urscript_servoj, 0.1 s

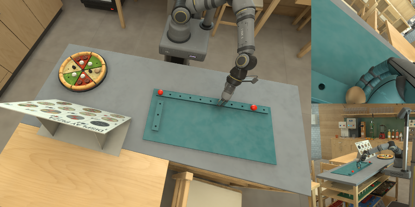R joints -91 54 -64 94 20 39 55, 471 294 32, 1 0 -100, 94 -35 0, 25, tips 13 18 105, 18 56 106, 3 56 106. Torso joints 464. Base. Camera 880 64 763, -40 -11 -91, -24 97 -1
servoj([-1.5825, 0.9508, -1.1084, 1.6330, 0.3546, 0.6771, 0.9525])
rq_move(175)
set_thumb([0.013, 0.018, 0.105])
set_index([0.018, 0.056, 0.106])
set_middle([0.003, 0.056, 0.106])
set_torso([0.464])
set_base([0.000, 0.000, 0.0000])

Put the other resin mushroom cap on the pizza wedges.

rq_move(228)
set_thumb([0.014, 0.033, 0.101])
set_index([0.017, 0.047, 0.103])
set_middle([0.003, 0.053, 0.104])
